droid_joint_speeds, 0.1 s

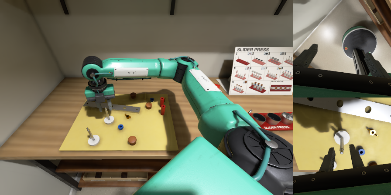R joints 85 37 -79 106 -92 98 -86, 555 -136 107, 0 1 -100, -42 -91 -1, 34. L joints 7 122 22 126 133 -93 42, 350 353 328, 0 0 -100, 0 -100 0, 110. Torso joints 610. Base. Head -37 42. Camera 121 -50 529, 59 -45 -67, -61 -80 0

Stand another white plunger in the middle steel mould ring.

[-0.14, 0.01, -0.08, 0.02, -0.15, -0.13, 0.00, 0.69, 0.01, 0.00, 0.00, 0.00, 0.00, 0.00, 0.00, 0.00, 0.000, 0.000, 0.000, 0.00, 0.00, 0.00]
